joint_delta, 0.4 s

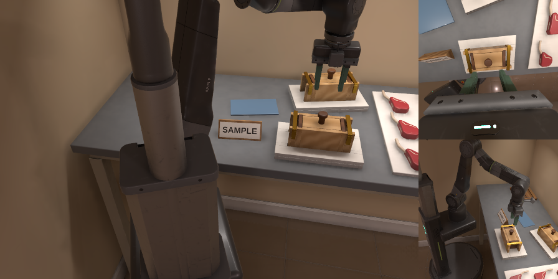R joints 62 25 77 0 78 -39, 228 -457 217, 0 0 -100, -40 -92 0, 50. Torso joints 457. Base. Camera -524 -8 704, 77 -12 -63, -18 -98 -4

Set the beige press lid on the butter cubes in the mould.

R500492474500536500500 B500500500
